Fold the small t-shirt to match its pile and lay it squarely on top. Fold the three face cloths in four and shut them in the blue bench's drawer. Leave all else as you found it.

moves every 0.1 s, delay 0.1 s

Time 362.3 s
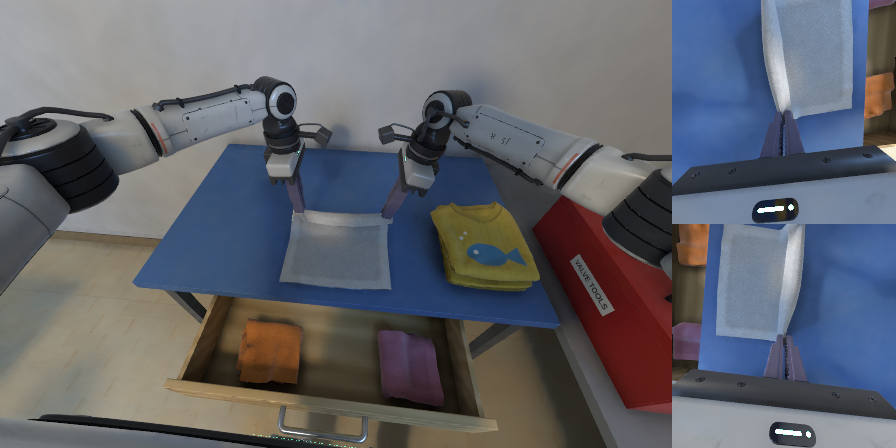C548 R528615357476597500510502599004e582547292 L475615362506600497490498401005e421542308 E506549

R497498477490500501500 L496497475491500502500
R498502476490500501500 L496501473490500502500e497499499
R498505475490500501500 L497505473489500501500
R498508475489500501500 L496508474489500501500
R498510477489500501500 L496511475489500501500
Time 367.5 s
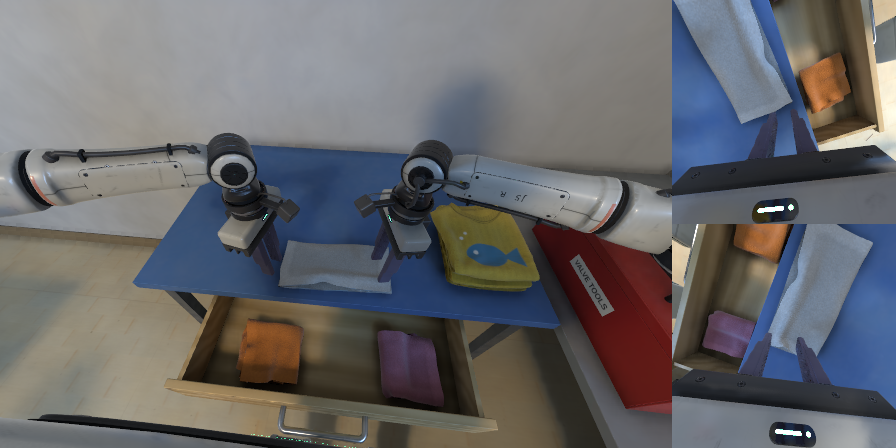C548 R521623325487599497482500598046e594550286 L462621326503600499466500406023e393544295 E506549

R491493503501484498500 L485489498500513500500
R491494504500484499503 L485490497500513500497
R489495505500484499500 L485492495500514501500
R488496505501484499503 L485495494500515501500
R488498504502484498500 L485496493500516501500
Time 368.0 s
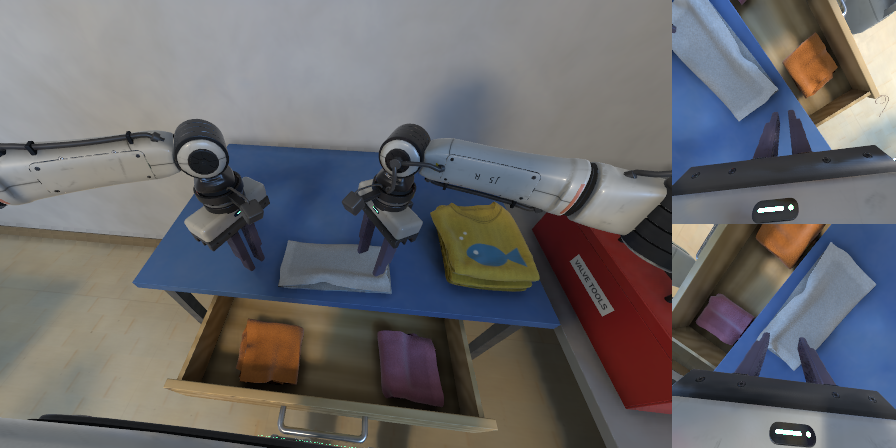C548 R515619327491599495453500588056e586548291 L454615324502600499443500418017e386541291 E506549

R489499504502483498504 L486497492500516501495
R488499505501483499500 L486498492501516501500
R488499506501484499503 L485498493501516500500
R488499505502484499500 L485498493500516500500
R488499505502484499503 L486498492500516501496
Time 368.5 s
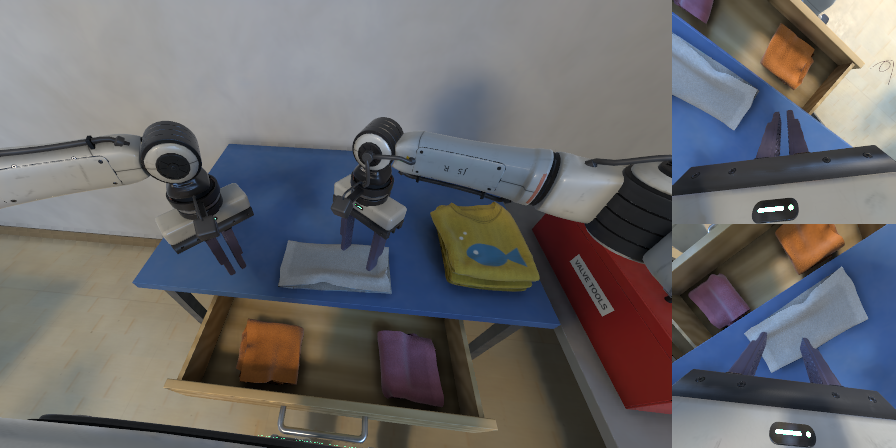C548 R509619330496600496428500569063e577546294 L446614320501600499421501439012e380540285 E506549

R488500505501484499500 L487498492501516501500e492495490
R489501504501484498500 L487498492501516501500
R490501504502484499500 L489499491501516501500
R492502504502485500500 L491500490502516501500
R493502503501485500500 L492500489502516500500
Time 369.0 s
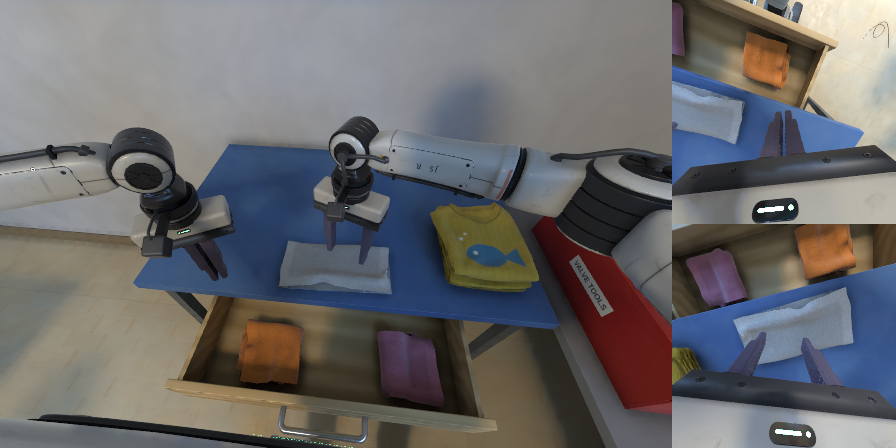C548 R503619332499600497410500544066e569546296 L439613315500600501406500466006e375539278 E506549

R493503502501485499503 L493500489502516500494
R492503502501485499500 L493500489502516501500
R493503503501485500504 L493500489502516501500
R493503503501485500500 L493500489502516500500
R494503503501487500500 L494500490502514500500
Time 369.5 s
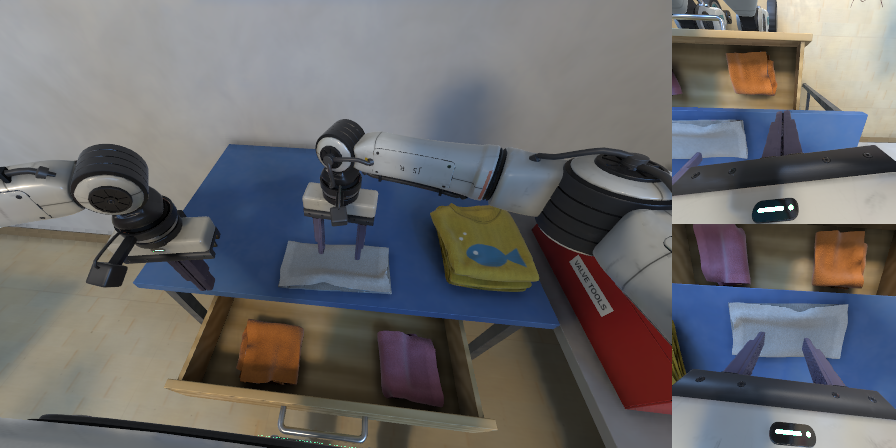C548 R499621334500600499401500517070e564546296 L435613309500600506400500496000e370538271 E506549

R496502502501492500500 L496500494501509500500
hold
R500500500
hold
hold
hold
